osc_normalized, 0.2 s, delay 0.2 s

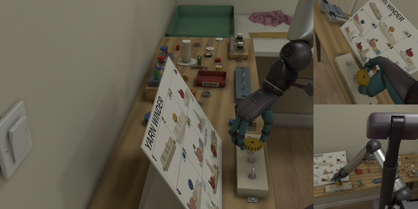R 492 419 81, 0 0 -100, 83 56 0, 49, tips 15 14 124, 24 78 125, 7 78 125, -10 41 62, -21 40 56. Base. Camera 511 1317 673, 22 -85 -48, -97 -23 -3

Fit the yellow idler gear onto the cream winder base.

[0.001, -0.001, -0.005, 0.003, -0.006, 0.001, 0.28, 0.000, 0.000, 0.000, 0.000, 0.000, 0.000, 0.000, 0.000, 0.000, 0.000, 0.000, 0.000, 0.000, 0.000, 0.000, 0.000, 0.000, 0.000]
